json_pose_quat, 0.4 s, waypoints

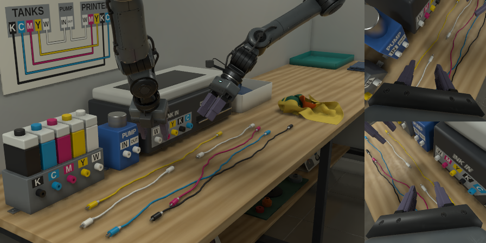R 445 -96 137, 32 54 -78, 86 -50 0, 46. L 466 144 134, 21 -49 -85, -92 -40 0, 51. Base. Camera -313 1140 570, 54 -79 -30, -82 -57 0
{"right": {"position": [0.445, -0.096, 0.137], "rotation": [0.165, -0.817, -0.469, -0.291], "gripper": 0.046}, "left": {"position": [0.466, 0.144, 0.134], "rotation": [0.153, 0.803, -0.528, 0.230], "gripper": 0.051}, "base": [0.000, 0.000, 0.000]}

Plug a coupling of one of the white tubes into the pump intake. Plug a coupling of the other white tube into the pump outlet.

{"right": {"position": [0.443, -0.094, 0.081], "rotation": [0.237, -0.677, -0.651, -0.248]}, "left": {"position": [0.454, 0.116, 0.073], "rotation": [0.229, 0.695, -0.634, 0.250], "gripper": 0.045}}
